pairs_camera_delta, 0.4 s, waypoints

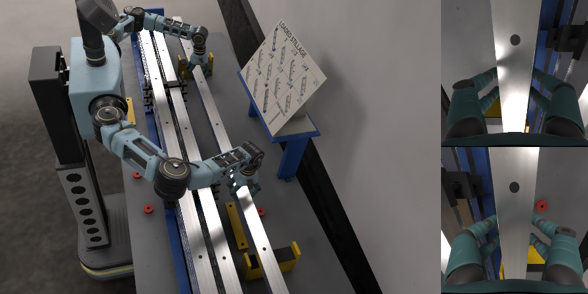R 82 169 1331, -8 67 74, 96 -14 24, 43, tips 19 -29 130, 19 30 131, -19 30 131, -19 -29 131. L -111 -361 1794, -8 67 74, -96 15 -24, 43, tips 19 30 130, 19 -30 131, -19 -30 131, -19 30 131. Base. Camera 1265, 8 -67 -74

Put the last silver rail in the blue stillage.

R: position x=-3 y=-77 z=-91 rotation rx=+0.1 ry=+0.1 rz=+0.1 grip=-15 thumb thumb_x=+0 thumb_y=+25 thumb_z=-8 index index_x=+0 index_y=-38 index_z=-16 middle middle_x=+0 middle_y=-38 middle_z=-17 ring ring_x=+0 ring_y=+38 ring_z=-16 | L: position x=-3 y=-77 z=-90 rotation rx=-0.1 ry=+0.1 rz=+0.0 grip=-15 thumb thumb_x=+0 thumb_y=-26 thumb_z=-9 index index_x=+0 index_y=+38 index_z=-16 middle middle_x=+0 middle_y=+38 middle_z=-16 ring ring_x=+0 ring_y=-38 ring_z=-16 | base forward=+0 left=+0 turn_left=+0.0
